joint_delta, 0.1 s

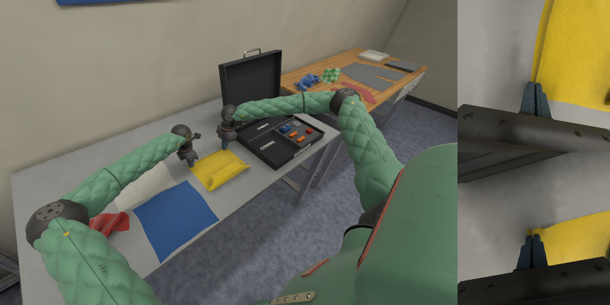R joints 98 52 -112 96 -81 68 -48, 818 -320 14, 0 14 -99, -100 1 0, 2. L joints 88 17 -97 86 -89 74 -22, 821 -108 14, 0 -14 -99, -100 1 0, 2. Torso joints 596. Base. Camera 181 222 772, 54 -49 -69, -65 -76 4

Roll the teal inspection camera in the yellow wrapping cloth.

R498500499500501500499498 L499500500500500500500498 B500500500
